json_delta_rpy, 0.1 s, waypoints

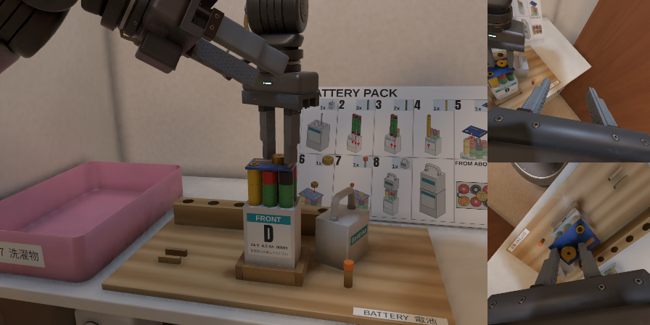R 443 -269 1011, 0 0 -100, 67 74 0, 33. L 251 -249 1149, 28 -82 -50, -87 -44 22, 60. Camera -197 -267 1178, 96 8 -27, 7 -100 -4

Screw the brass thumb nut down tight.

{"right": {"position": {"x": -0.5, "y": -0.1, "z": 0.4}, "rotation": {"roll": 0.0, "pitch": 0.0, "yaw": -0.2}, "grip": 0.27}, "left": {"position": {"x": -0.5, "y": 0.2, "z": 0.4}, "rotation": {"roll": 0.0, "pitch": -0.5, "yaw": -0.4}}}
